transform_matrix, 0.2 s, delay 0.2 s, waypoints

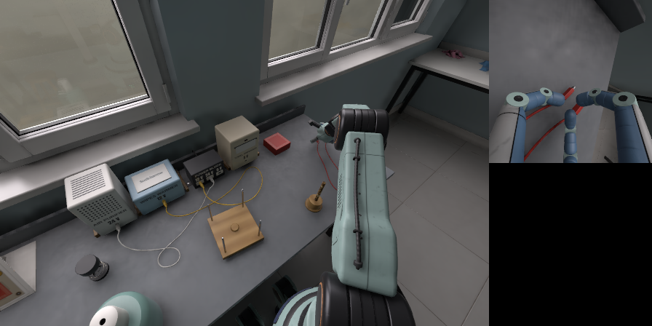R 481 -615 38, 48 -36 -80, -18 -93 31, 21, tips 0 -18 133, 16 9 132, -16 9 132. Base. Camera 41 165 720, 56 -39 -74, -57 -82 0
matrix: 0.856 -0.182 0.484 0.481 0.006 -0.932 -0.361 -0.615 0.517 0.312 -0.797 0.038; gripper: 0.021; thumb: 0.000 -0.018 0.133; index: 0.016 0.009 0.132; middle: -0.016 0.009 0.132
base: 0.000 0.000 0.000

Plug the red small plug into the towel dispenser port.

matrix: 0.855 -0.149 0.496 0.491 0.036 -0.938 -0.344 -0.613 0.517 0.312 -0.797 0.018; gripper: 0.020; index: 0.016 0.009 0.133
